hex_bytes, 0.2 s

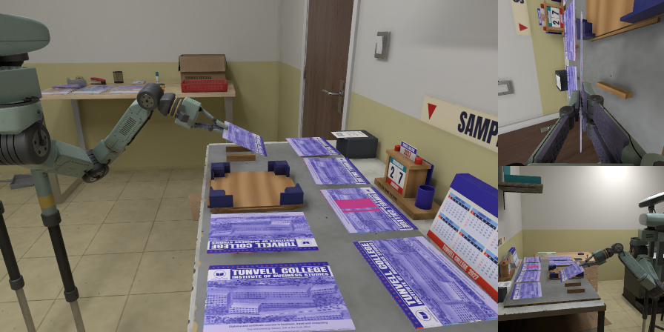R -86 282 1074, 90 43 4, -43 90 -1, 2. Base. Camera 1275, 0 36 93, 100 0 0

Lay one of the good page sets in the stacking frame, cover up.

A4179C81E7B17E57F2FFF800800800
